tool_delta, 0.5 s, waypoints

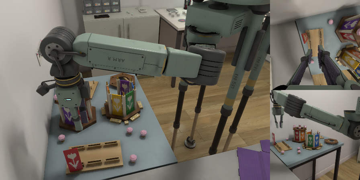R -171 430 434, 1 100 1, -6 -1 100, 18. Base. Camera 617, 0 59 81, 100 1 0

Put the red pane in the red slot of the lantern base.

R530453534502501478500 B500500500
